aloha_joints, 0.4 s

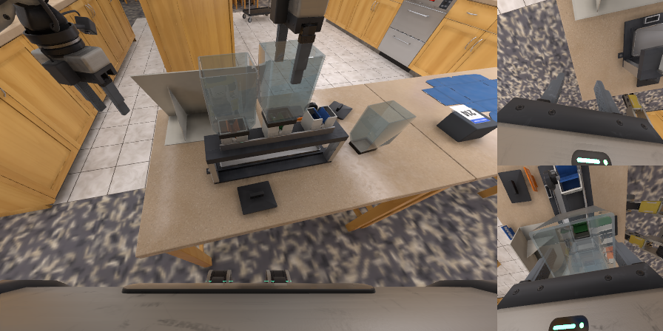R joints 109 19 -92 72 -74 100 131, 505 -86 1124, -1 0 -100, -98 -22 1, 96. L joints 85 59 -69 94 -91 107 21, 459 330 1051, 0 0 -100, -22 -98 0, 56. Torso joints 430. Base. Head 0 54. Camera 113 0 1293, 58 0 -81, 0 -100 0
[1.484, 1.033, -1.201, 1.639, -1.596, 1.864, 0.371, 0.51, 1.909, 0.335, -1.607, 1.249, -1.285, 1.744, 2.282, 0.87, 0.430, 0.000, 0.000, 0.000, 0.000, 0.950]

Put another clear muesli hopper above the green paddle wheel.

[1.484, 1.033, -1.201, 1.640, -1.596, 1.864, 0.371, 0.51, 1.884, 0.347, -1.618, 1.277, -1.301, 1.715, 2.292, 0.76, 0.430, 0.000, 0.000, 0.000, 0.000, 0.949]
